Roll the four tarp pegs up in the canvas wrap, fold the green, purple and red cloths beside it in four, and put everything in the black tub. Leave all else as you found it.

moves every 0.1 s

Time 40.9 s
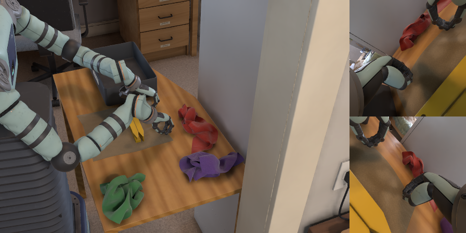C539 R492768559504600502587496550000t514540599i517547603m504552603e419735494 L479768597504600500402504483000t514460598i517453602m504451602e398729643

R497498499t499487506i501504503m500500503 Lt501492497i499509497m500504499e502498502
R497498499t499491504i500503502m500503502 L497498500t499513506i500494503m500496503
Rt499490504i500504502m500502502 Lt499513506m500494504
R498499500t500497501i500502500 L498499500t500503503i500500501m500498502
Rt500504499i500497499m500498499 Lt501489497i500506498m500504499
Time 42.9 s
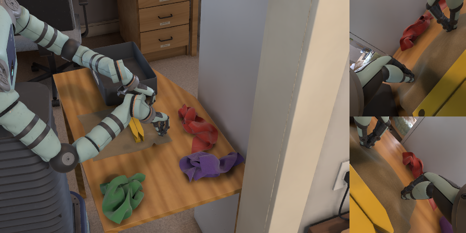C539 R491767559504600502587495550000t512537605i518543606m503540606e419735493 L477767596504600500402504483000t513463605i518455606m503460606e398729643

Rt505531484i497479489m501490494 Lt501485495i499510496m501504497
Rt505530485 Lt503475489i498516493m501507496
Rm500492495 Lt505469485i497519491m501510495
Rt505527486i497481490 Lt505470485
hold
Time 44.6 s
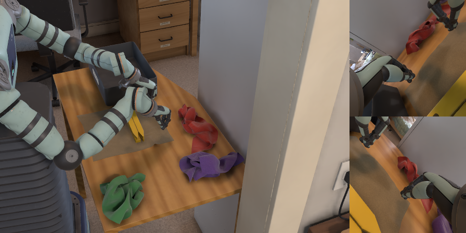C539 R492759559504600502587496550000t513540605i519542605m506538605e422732493 L479758598504600500402504483000t514457604i520457606m505462605e399727644

R493485501t500506498i499495498m498500499 L495466505500503501500t499498499i497506498m498500500
R489489503t500493500i500506501m499507501 L491461506500504502500t498512500i499497500m499492501e506489509
R485491504t501496500i500499500m499504501 L488459507500504502500t499508500i500498501m499497501e506488510
R483492504t500490500i500506500m499509501 L486464508500504502500t499512500i501495501m499492501
R483494505t499494500i500499499m499504501 L484471509500504502500t499508501i501497501m499494502
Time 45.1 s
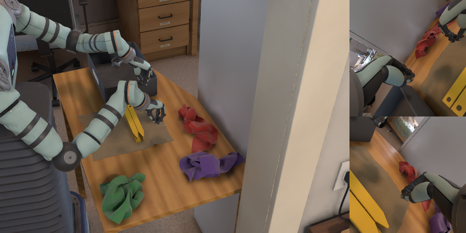C539 R486754561504600502587495550000t513534604i518547607m504545605e420733493 L473739602501600500400501491000t512463602i520454606m503458604e401723649

R484497506500501501500t499491500i500504499m499508500 L479480509500506502500t498512501i500493501m499489502
R484498507500503501500t500498501i500501499m500501500 L473487510500509501500t499506501i500497500m500495501
R483499509500504501500t500494501i500509500m500506500 L466490511500510501500t500509500i499491500m500492500
R481499510499504501500t500499500i500503499m500502500 L459492511500510501500t501502500i499495500m500498500
R480499510499504501500t500494500i500507500m500507500 L455493510500510500500t501506501i499490500m500494500
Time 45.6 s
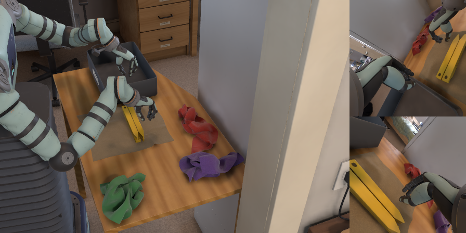C539 R476754565503600501589497545010t512528605i518551606m503551605e417737496 L456733607501600500400501507012t512474603i519450607m503448606e393724659

R481499510499504501500t500499500i500500499m500501500 L454494507500510501500t501501501i500497499m501499500
R482500510500504501500t500494500i500505500m500505500 L456496503500511501500t501505501i499492498m501494500
R483500510500504501500t500498500i500501500m500501500 L459498500500510501500t501499500i499499497m501500499
R485500509499503501500t500493500i500507500m500506500 L463501497500509501500t501504500i499494499m500495500
R488500508499503501500t500499500i500501500m500501500 L468503494500508501500t500501500i500498500m500499500e484505506
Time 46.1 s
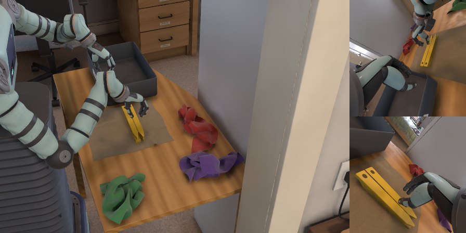C539 R468755571501600500592499538023t512522605i518557605m503557605e412741502 L434732608501600500403501526022t513478604i517443606m504443605e380725670

R491500506500503501500t500494500i500506500m500506500 L474505493500506501500t500507500i500493500m500493500e486507502
R494500503500503500500t500490500i500510500m500510500e501500502 L479506493500505501500t500511500i500489500m500489500e486515493
R496500502500503500500t500485500i500515500m500515500e503498499 L486504494t500514500i500486500m500486500e479545456
Rt500486500i500513500m500513500 L494502498e482544451
Lm500495500e492518476
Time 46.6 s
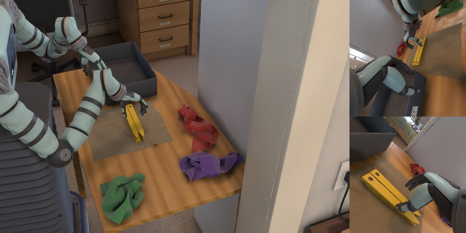C539 R465755573500600500594500534053t512507605i518573606m503572606e411741504 L426734606500600499405500531050t513492605i518429606m504429605e371739658

hold
L499499500
R499500500
R499507500
R498515501
